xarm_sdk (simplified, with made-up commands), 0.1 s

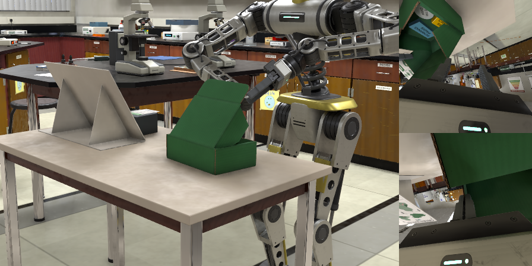R 474 -47 114, 98 3 -22, -3 100 1, 2. L 481 216 221, 73 -32 -60, 61 71 36, 64. Base. Camera 1506 1345 454, -58 -78 -22, -80 60 1
right.set_servo_cartesian([473.8, -47.1, 113.8, 177.0, 77.4, 178.5])
right.set_gripper_position(18)
left.set_servo_cartesian([480.6, 215.9, 221.4, 149.0, 45.3, 116.1])
left.set_gripper_position(496)
base.move(0.0, 0.0, 0.0)

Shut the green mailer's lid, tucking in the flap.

right.set_servo_cartesian([474.1, -47.2, 113.2, 176.5, 77.2, 178.0])
right.set_gripper_position(3)
left.set_servo_cartesian([499.7, 198.2, 243.2, 150.7, 39.1, 110.6])
